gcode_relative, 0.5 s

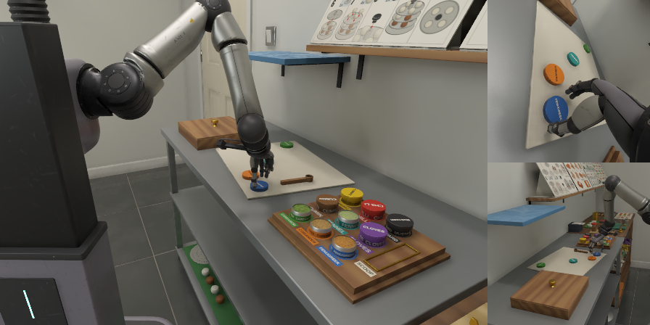R 183 -467 36, 0 1 -100, 92 -40 -1, 62, tips 12 2 104, 20 77 105, 5 77 106, -9 34 55. Base. Camera -619 -427 416, 92 1 -38, 1 -100 0

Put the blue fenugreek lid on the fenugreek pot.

G91 G1 X-0.2 Y0.4 Z-13.1 A0.0 B0.0 C0.0 S62.2
